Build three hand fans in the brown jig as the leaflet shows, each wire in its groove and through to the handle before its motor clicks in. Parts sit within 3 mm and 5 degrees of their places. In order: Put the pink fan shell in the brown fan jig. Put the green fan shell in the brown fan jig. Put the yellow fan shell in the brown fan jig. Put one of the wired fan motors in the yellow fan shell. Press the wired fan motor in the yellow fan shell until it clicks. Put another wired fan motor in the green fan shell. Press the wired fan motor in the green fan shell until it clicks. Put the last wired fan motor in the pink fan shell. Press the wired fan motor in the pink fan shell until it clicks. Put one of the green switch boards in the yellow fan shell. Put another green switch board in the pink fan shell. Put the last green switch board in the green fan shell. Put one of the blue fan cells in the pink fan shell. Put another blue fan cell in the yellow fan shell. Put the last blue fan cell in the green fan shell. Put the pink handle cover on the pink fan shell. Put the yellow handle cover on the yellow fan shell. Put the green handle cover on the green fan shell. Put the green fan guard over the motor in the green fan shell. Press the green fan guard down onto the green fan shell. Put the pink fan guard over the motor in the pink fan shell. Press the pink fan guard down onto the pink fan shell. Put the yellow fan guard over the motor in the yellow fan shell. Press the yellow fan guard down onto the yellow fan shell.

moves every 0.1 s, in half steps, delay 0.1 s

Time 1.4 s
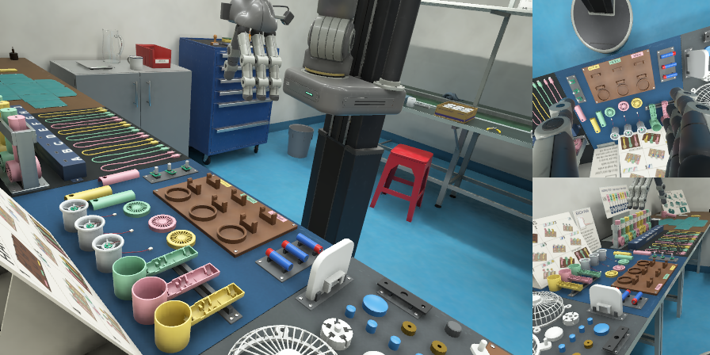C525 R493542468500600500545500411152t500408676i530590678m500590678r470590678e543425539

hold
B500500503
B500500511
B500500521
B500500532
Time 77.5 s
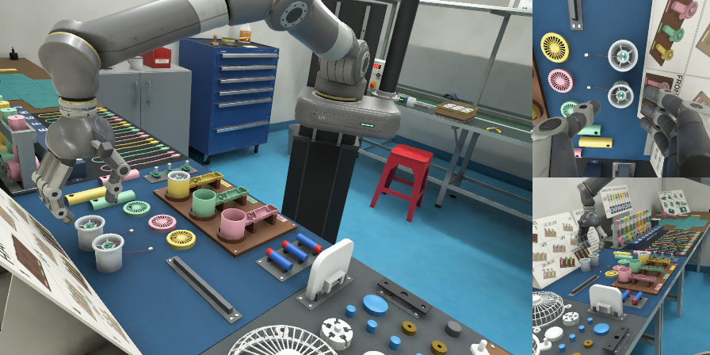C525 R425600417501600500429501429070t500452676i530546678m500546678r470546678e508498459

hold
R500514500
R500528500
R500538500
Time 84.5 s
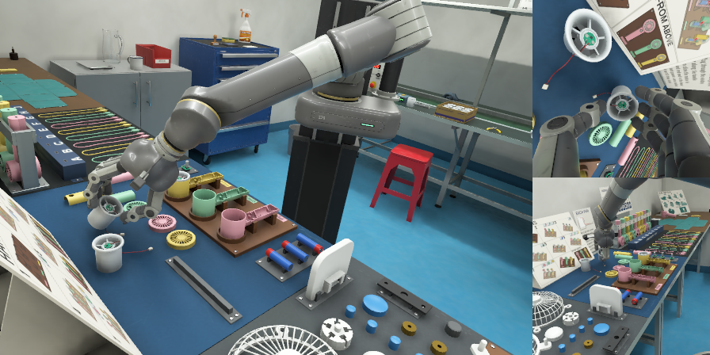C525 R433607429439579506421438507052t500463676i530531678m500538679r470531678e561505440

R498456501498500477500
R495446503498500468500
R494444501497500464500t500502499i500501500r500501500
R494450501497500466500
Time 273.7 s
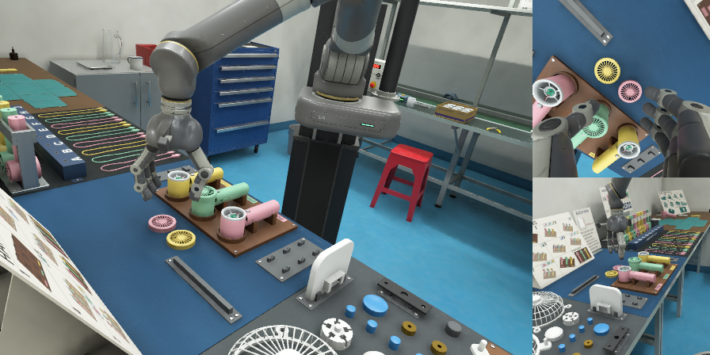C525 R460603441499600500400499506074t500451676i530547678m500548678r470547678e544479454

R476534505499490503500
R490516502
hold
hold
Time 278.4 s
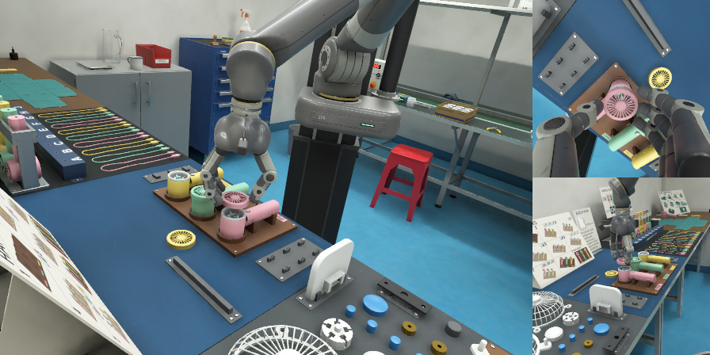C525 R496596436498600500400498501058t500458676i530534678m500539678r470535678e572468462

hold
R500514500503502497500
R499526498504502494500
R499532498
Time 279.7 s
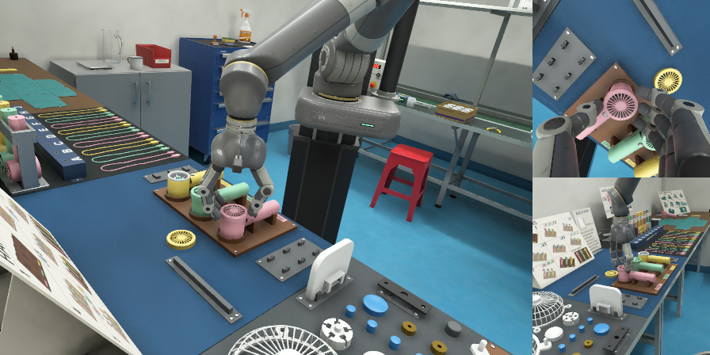C525 R496605436501600502400501502058t500458676i530534678m500539678r470535678e568473457

Rt500498500i500502500m500502500r500502500
Rt500497500i500503500m500503500r500503500
Rt500495500i500505500m500504499r500505500
Ri500505500r500505500
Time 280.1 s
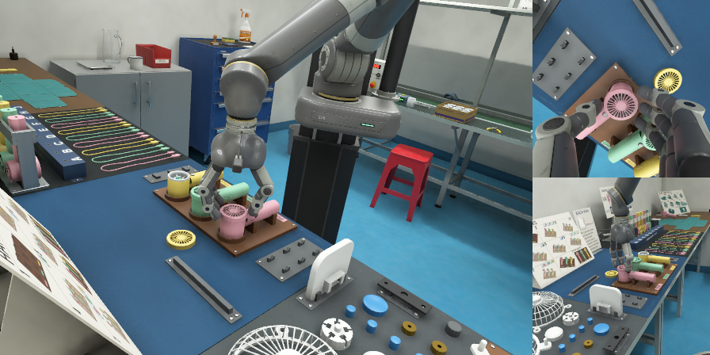C525 R496604436501600502400501502062t500456676i530536678m500541679r470537678e568473457

Rt500499500i500506500m500501500r500506500
Ri500505500
R500494500
R500484500
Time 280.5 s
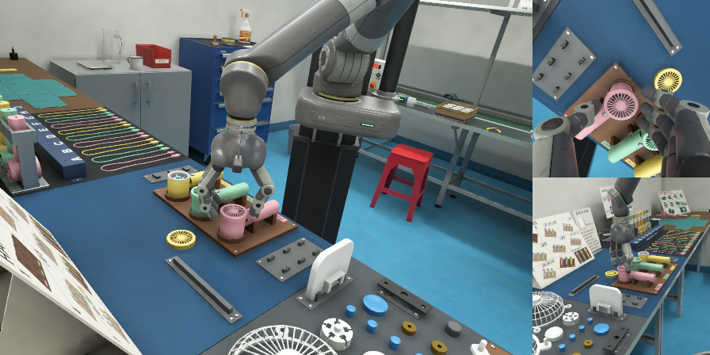C525 R496604436501600502400501502066t500454676i530542678m500543678r470542678e568473457

R500480500
R497484499496502502500
R496490500
hold
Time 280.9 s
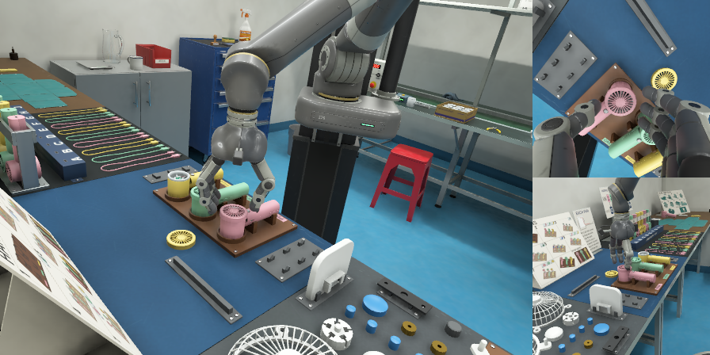C525 R495601436500600500400500502066t500454676i530543678m500543678r470543678e569471459

hold
hold
Rt500509500i500492500m500491500r500491500
Rt500512500i500488500m500488500r500488500
Rt500512500i500488500m500487500r500488500
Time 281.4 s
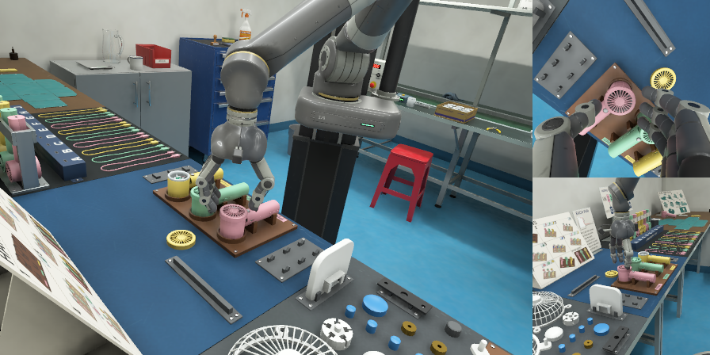C525 R495600436500600500400500502059t500457676i530540678m500540679r470540678e569470459

Rt500513500i500488500m500488500r500489500
Rt500506499i500498500m500497499r500497499
Rt500517495i500492498m500491498r500491498
Rt500504499i500499500m500498500r500498500
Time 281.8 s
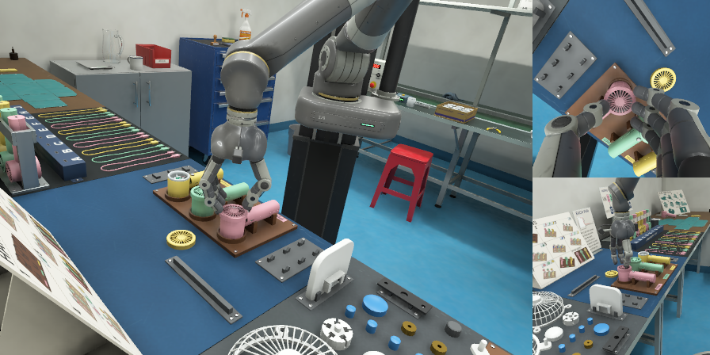C525 R495600436500600500400500502036t500469676i530529678m500528678r470528678e569470459

Rt500515495i500492498m500491498r500492498
Rt500497502i500500501m500501501r500500501
Rt500505499i500497499m500497499r500497499
Rt500493503i500502501m500504501r500503501
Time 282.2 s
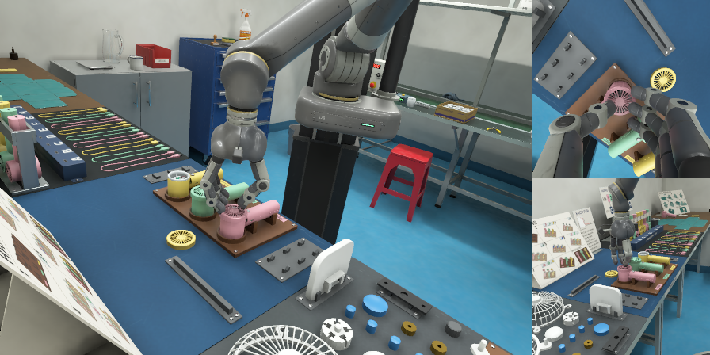C525 R495600436500600500400500502021t500478674i530524677m500523677r470523677e569470459

Rr500502501
Rm500503501
hold
hold
R500508500
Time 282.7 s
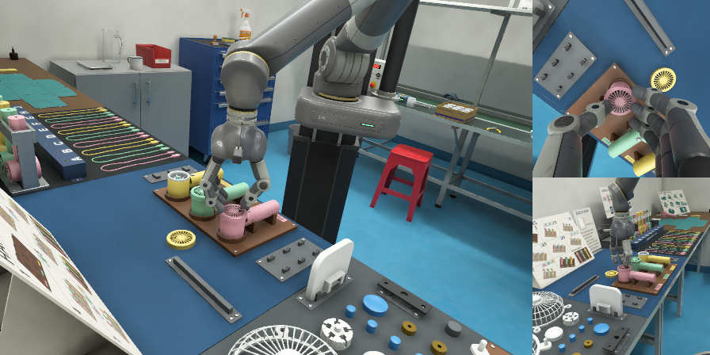C525 R495600436500600500400500502030t500473676i530525678m500526678r470526678e569470459

R500514500
R500518500
R500518500
R500524500
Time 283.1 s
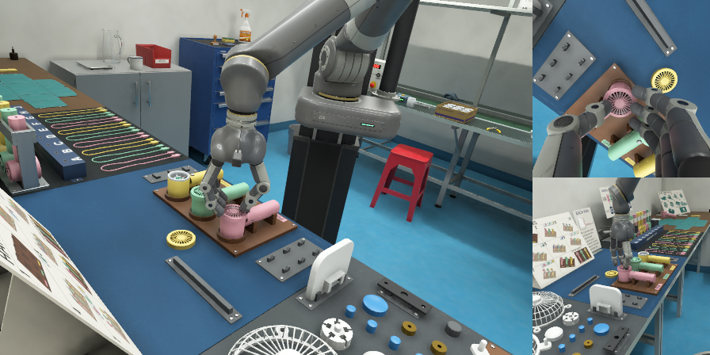C525 R495602436500600500400500502030t500472676i530525678m500525678r470526678e569471458

R502530499
hold
R502526499m500501501
R502514499t500505499i500498500m500499501r500497499
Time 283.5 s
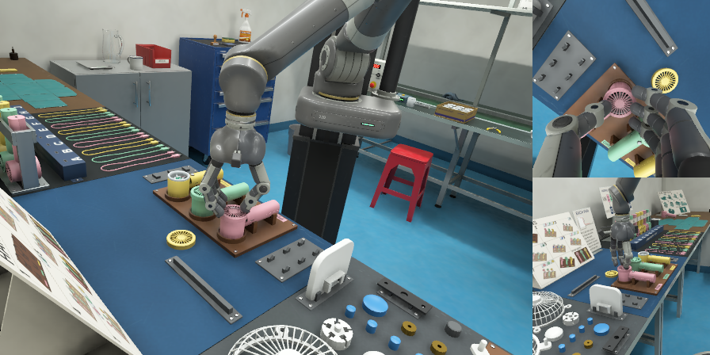C525 R495603436501600500400501502030t500472675i530525678m500525677r470526678e568471458

R502498499t500510497i500495499m500496500r500494498e514502502
R502484499t500513496i500494498m500494499r500493498
R501476502t500497502i500502501m500501501r500502501
R501482502i500504501m500503501
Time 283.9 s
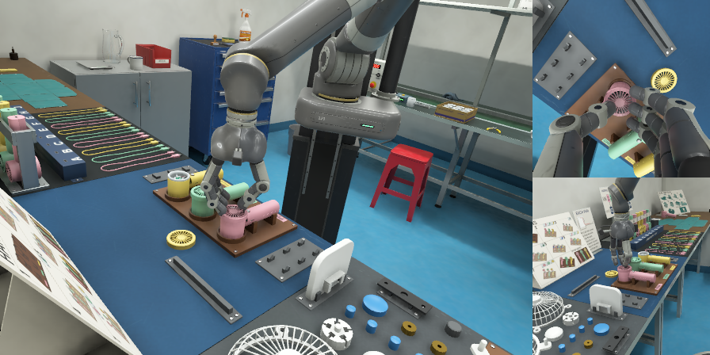C525 R495600436500600500400500502018t500481673i530521676m500522677r470520677e569471459

R500494500t500491503
hold
Rr500501500
R496500500t500496500i500504500m500504500r500504500
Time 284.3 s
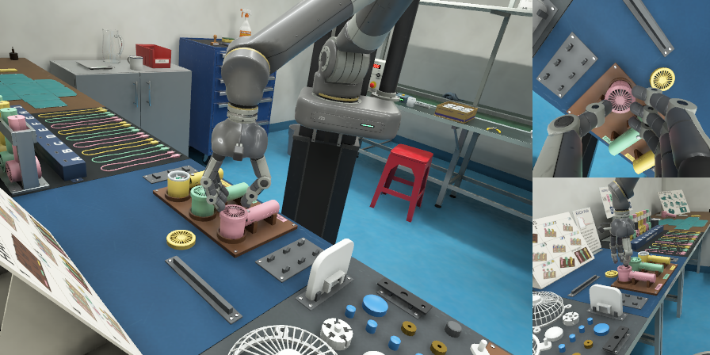C525 R495599436500600500400500502029t500472676i530525678m500525678r470525678e570470460

R482496495501504502500t500488500i500512500m500512500r500512500
R464492488501510502500t500480500i500520500m500520500r500520500
R443492482500514500500t500481500i500519500m500519500r500519500
R426494479500518500500
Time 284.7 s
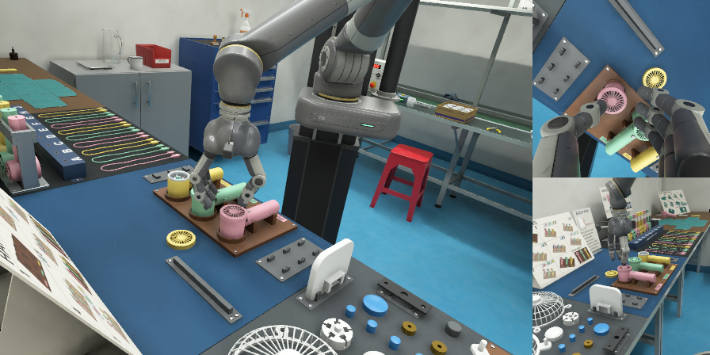C525 R490598434500600500400500507055t500460676i530539678m500538678r470538679e568471459

R417502477499522503500
R419514478499522503500
R441536481498516501500
R464554488498510501500e469550470
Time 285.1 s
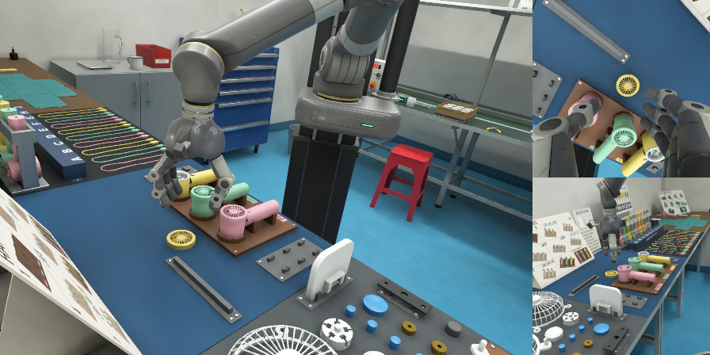C525 R472599430499600501403499523073t500451676i530547678m500547678r470547678e557480452

R484548494
R497534499
R501516502
hold
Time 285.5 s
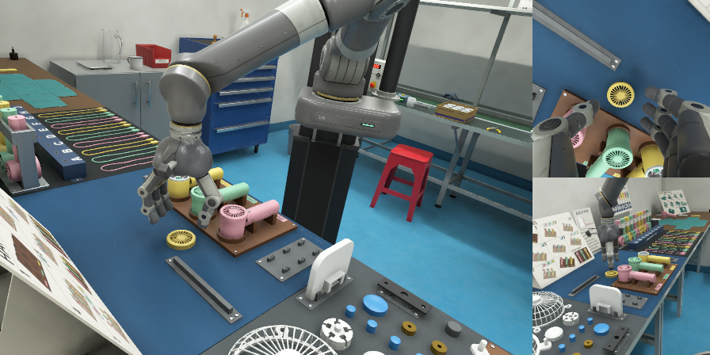C525 R469609429499600501403499526073t500451676i530547678m500547678r470547678e552488447

R502500499
hold
hold
hold
R500516500
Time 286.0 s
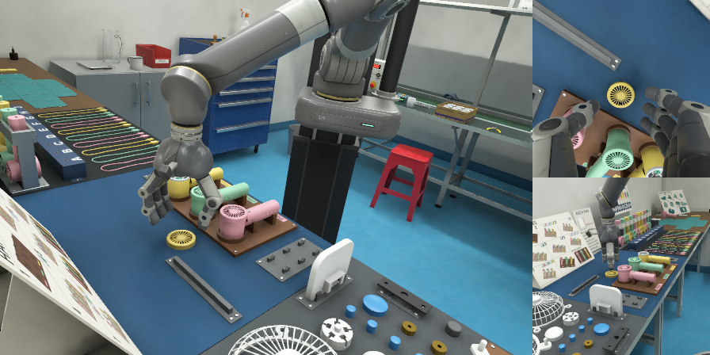C525 R469609428499600500403499526073t500451676i530547678m500547678r470547678e552488447

R500532500500502500500
R498542501
R500542500
R501536502
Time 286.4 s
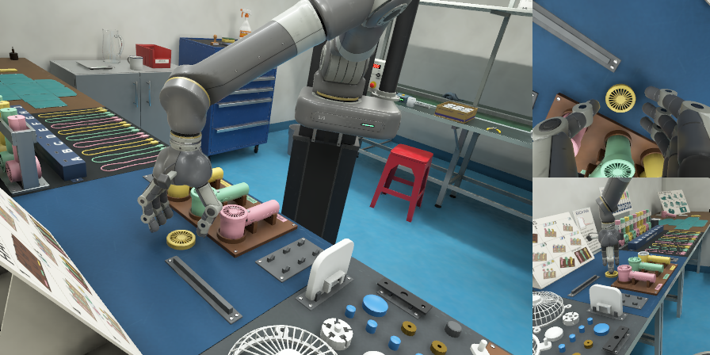C525 R469614428499600500404499526073t500451676i530547678m500547678r470547678e550491446

R499526503
R500514500
hold
hold
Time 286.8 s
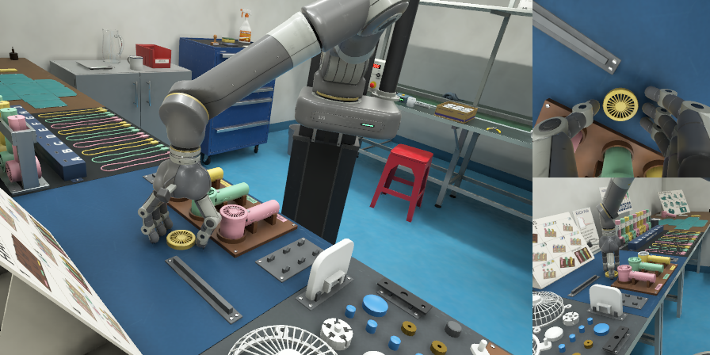C525 R469621429499600500404499526073t500451676i530547678m500547678r470547678e549495445

Rt500505500i500495500m500495500r500495500
hold
Rm500495500
Rt500505500i500495500m500495500r500495500
Rt500505500i500495500m500495500r500495500
